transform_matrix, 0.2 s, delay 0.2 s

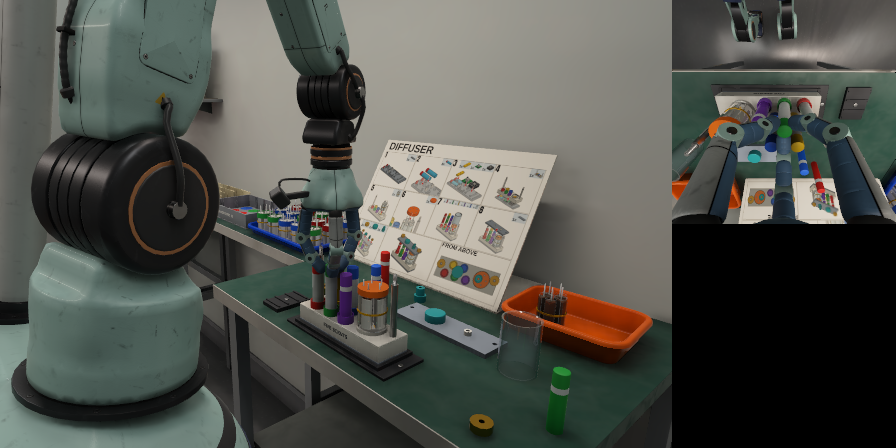R 271 81 118, 0 0 -100, 52 85 0, 12, tips 0 -13 146, 13 7 146, -13 7 146. Base. Camera -169 -441 360, 63 73 -25, 76 -65 0
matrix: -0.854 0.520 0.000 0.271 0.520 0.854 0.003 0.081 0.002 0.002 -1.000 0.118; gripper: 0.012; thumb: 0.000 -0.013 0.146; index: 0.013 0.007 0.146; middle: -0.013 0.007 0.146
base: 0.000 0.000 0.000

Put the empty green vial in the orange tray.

matrix: -0.854 0.520 0.001 0.281 0.520 0.854 0.003 0.071 0.001 0.003 -1.000 0.197; gripper: 0.000; thumb: 0.000 -0.003 0.141; index: 0.000 0.000 0.139; middle: 0.000 0.001 0.139
